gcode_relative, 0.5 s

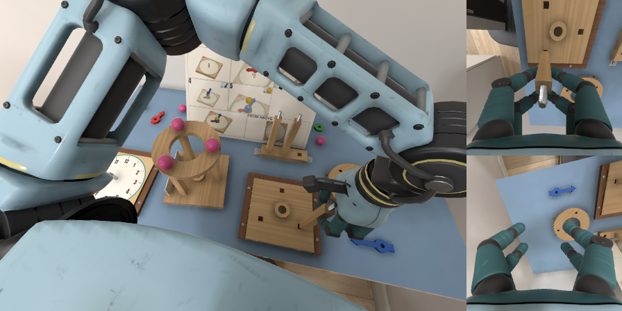R 353 -358 243, 0 0 -100, 0 100 0, 55, tips 19 -36 131, 19 36 131, -19 36 131, -19 -36 131. L 268 -125 157, -2 -2 -100, 98 18 -3, 11, tips 19 14 130, 19 -14 131, -19 -5 127, -19 5 127. Head 21 58. Camera 116 23 518, 49 19 -85, 36 -93 0

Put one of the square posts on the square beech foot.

T1 G91 G1 X0.0 Y0.0 Z0.0 A0.0 B0.0 C0.0 S55.2
T2 G91 G1 X0.4 Y0.6 Z-11.3 A0.0 B0.0 C0.0 S0.0
